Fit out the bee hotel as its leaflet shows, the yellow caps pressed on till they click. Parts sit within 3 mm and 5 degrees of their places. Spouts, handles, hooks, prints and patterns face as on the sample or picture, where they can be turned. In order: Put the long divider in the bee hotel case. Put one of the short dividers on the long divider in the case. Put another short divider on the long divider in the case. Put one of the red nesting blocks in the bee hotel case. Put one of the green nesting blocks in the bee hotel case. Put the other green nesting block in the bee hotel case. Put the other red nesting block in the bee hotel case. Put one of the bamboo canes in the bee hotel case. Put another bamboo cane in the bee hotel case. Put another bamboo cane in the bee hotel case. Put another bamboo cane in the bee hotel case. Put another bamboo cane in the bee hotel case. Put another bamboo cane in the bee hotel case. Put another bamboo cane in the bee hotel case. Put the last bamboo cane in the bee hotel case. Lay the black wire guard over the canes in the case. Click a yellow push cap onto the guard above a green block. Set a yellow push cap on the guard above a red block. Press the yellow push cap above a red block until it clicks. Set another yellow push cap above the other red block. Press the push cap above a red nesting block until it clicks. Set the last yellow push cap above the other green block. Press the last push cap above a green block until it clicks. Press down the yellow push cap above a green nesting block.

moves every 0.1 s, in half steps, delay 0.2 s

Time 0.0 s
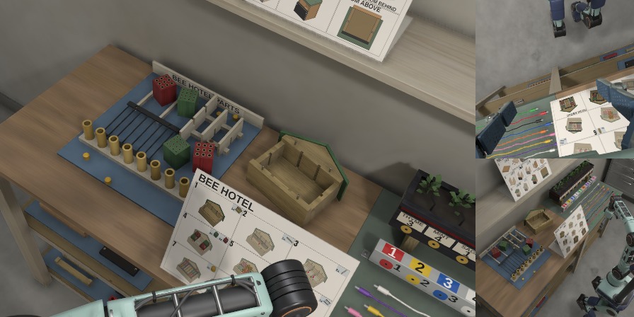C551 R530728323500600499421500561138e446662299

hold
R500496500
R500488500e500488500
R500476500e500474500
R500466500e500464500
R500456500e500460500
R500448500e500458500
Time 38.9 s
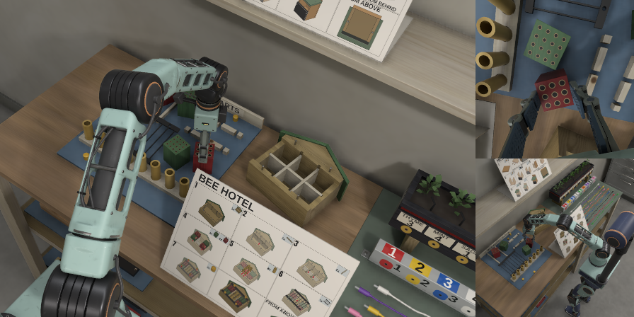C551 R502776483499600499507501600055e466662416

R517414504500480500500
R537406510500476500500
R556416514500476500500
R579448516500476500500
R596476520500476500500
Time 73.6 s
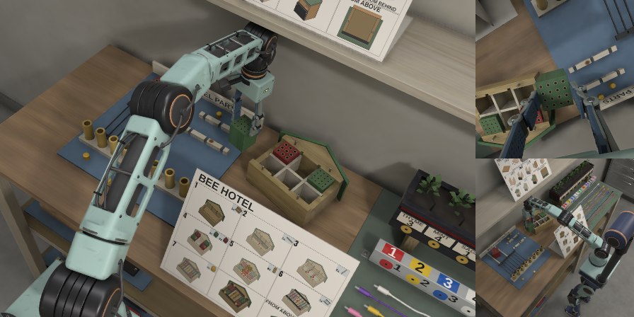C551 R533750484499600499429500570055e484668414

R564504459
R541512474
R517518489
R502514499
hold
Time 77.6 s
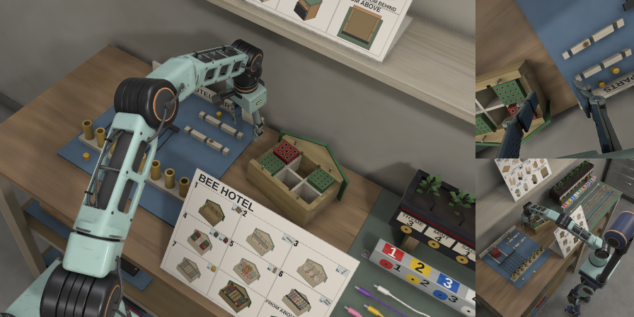C551 R527762497516598513434501575068e467668419

R425504579512506485500
R423504580514504484500
R423508577514504484500
R427514575512506485500
R443522560511504488500
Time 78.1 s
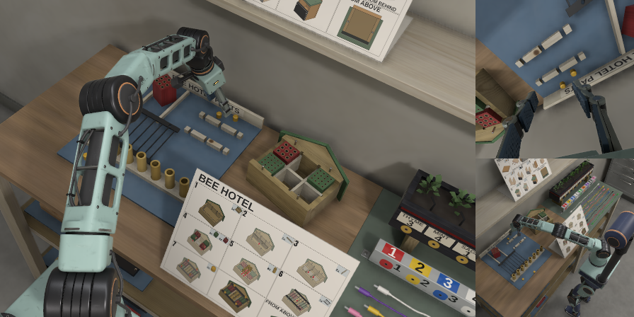C551 R506762519532592523439502579068e450677425

R466530536507502493500
R486522516505500497500
hold
R500502500
hold
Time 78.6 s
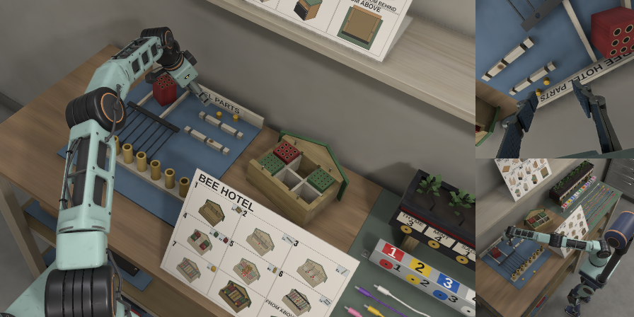C551 R495768530540587528441501581068e445688428

hold
B500502500
B500506500
B500512500
B500519500
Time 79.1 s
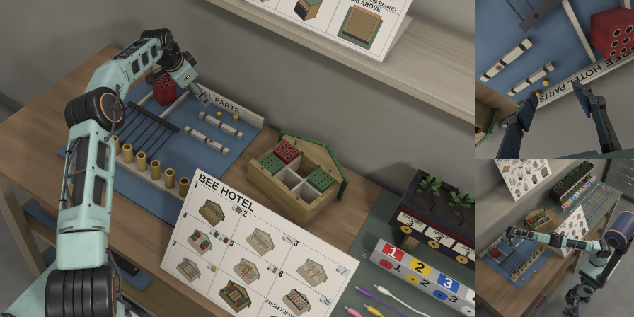C551 R495768531539587528441501581068e444688428

B500525500
B500530501
B500533501
B500534501
B500534500
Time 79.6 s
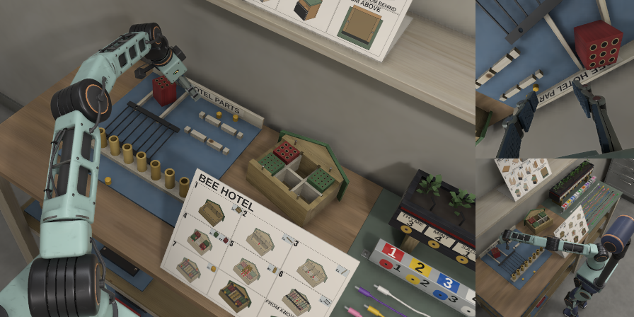C551 R484768537539587528441501581068e432687436

B500532500
B500529500
B500526501
B500522501
B500516500
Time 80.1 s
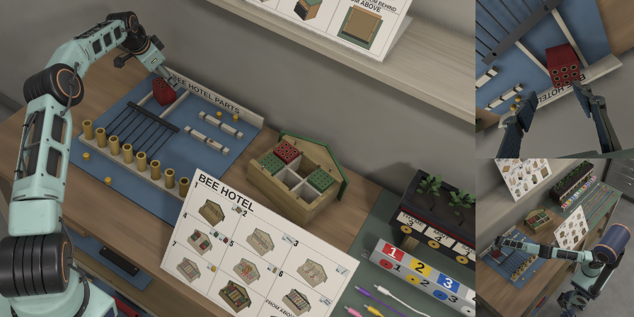C551 R469768547539587528441501581068e418688445

B500508500
hold
hold
hold
hold
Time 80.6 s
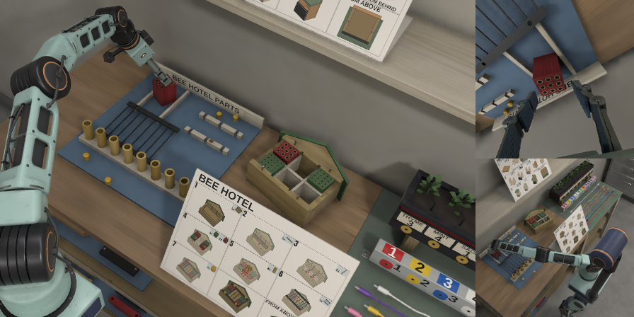C551 R464768550539587528441501580068e414688447

R504506500
R508512497
R510524496500502500500
R505530497
R502528499
